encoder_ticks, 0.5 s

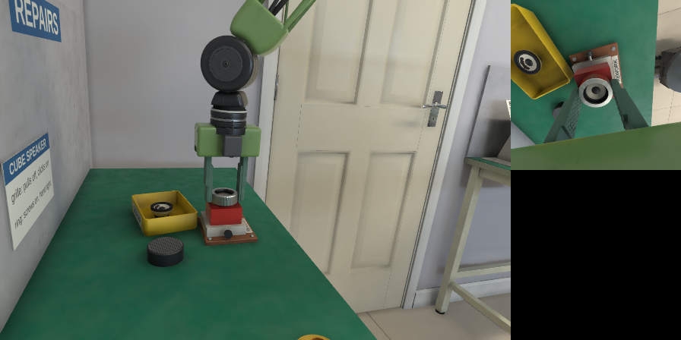R joints -6 46 98 0 36 66, 891 91 66, 0 0 -100, -86 -50 0, 49. Torso joints 621. Camera 712 664 302, 20 -94 -28, -97 -23 8
1977,2567,3162,2051,2463,2797,49,621

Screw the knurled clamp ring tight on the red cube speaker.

1979,2567,3163,2051,2461,3321,41,621
